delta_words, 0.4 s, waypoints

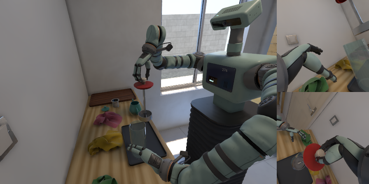R 12 167 533, 1 100 0, -77 0 -63, 22, tips 12 21 105, 18 56 105, 3 56 105. L -21 422 361, -48 59 64, 73 68 -8, 81, tips 13 10 103, 17 -89 104, 3 -90 106. Base. Camera 592, -2 39 92, 100 6 0

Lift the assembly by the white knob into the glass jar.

R left 41 down 10 near 27 tipleft 1 close 14t501515496i499491497m500495499 L right 0t499500500i500500500m500500500 B500500500
